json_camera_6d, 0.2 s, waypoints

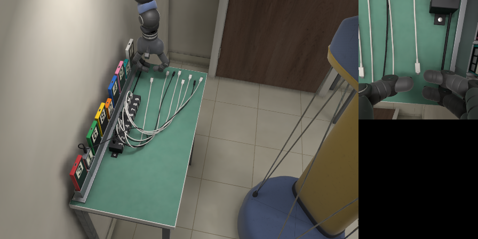R -120 -215 1455, -4 61 79, -98 -17 8, 14, tips 0 -19 158, 15 17 160, -15 17 160. Base. Camera 1889, 4 -61 -79
{"arm": {"position": [-0.120, -0.215, 1.455], "rotation": [-0.183, 0.772, -0.608, -0.982, -0.167, 0.083], "gripper": 0.014, "thumb": [0.000, -0.019, 0.158], "index": [0.015, 0.017, 0.160], "middle": [-0.015, 0.017, 0.160]}, "base": [0.000, 0.000, 0.000]}

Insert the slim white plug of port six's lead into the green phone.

{"arm": {"position": [-0.121, -0.196, 1.465], "rotation": [-0.130, 0.780, -0.612, -0.991, -0.124, 0.052], "gripper": 0.014, "thumb": [0.000, -0.019, 0.158], "index": [0.015, 0.017, 0.160], "middle": [-0.015, 0.017, 0.160]}, "base": [0.000, 0.000, 0.000]}
